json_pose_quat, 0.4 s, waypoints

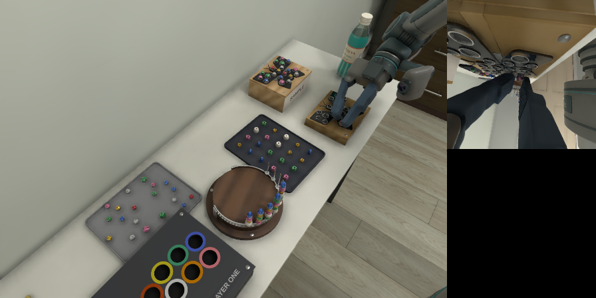R 342 -427 48, 29 81 -52, -90 41 13, 15. Base. Camera 410 145 565, 25 -58 -78, -92 -39 0
{"arm": {"position": [0.342, -0.427, 0.048], "rotation": [0.379, -0.443, 0.750, 0.314], "gripper": 0.015}, "base": [0.000, 0.000, 0.000]}

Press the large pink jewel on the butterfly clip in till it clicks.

{"arm": {"position": [0.344, -0.432, 0.060], "rotation": [0.401, -0.465, 0.739, 0.277]}}
